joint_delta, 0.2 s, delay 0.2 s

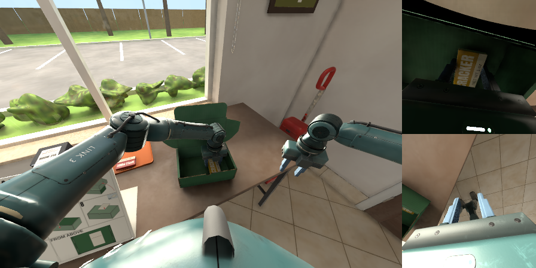R joints 81 64 -92 109 83 -81 65, 423 -302 132, 0 1 -100, -33 -94 -1, 40. L joints 80 0 -112 58 91 -65 76, 514 -18 16, 3 0 -100, 26 -96 1, 55. Torso joints 415. Base. Head 5 42. Camera 113 7 569, 74 6 -67, 8 -100 0

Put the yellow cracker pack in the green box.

R500500500501500500500500 L527513514532506478508524 B500500500
